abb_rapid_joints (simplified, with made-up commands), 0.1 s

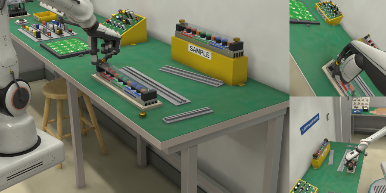R joints -13 -6 125 -8 25 -4, 568 132 60, 4 0 -100, 98 20 4, 8, tips 24 46 154, 25 86 156, 9 64 89, -15 61 80, -31 59 72. Torso joints 334. Base. Camera -588 -1281 688, 64 66 -39, 71 -71 -3
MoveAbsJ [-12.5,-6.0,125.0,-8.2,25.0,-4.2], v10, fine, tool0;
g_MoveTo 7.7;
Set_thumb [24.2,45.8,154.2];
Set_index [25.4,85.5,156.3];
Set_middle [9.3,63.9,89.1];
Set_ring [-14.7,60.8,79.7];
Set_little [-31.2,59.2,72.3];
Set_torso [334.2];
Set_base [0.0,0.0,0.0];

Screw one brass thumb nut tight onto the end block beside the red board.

MoveAbsJ [-15.7,-6.2,125.2,-26.8,27.1,20.6], v800, fine, tool0;
g_MoveTo 0.0;
Set_thumb [25.0,51.2,152.1];
Set_index [26.5,78.9,153.9];
Set_middle [9.3,63.6,89.3];
Set_ring [-15.0,61.3,79.4];
Set_little [-30.2,58.6,73.0];
Set_base [0.0,-0.2,0.0];
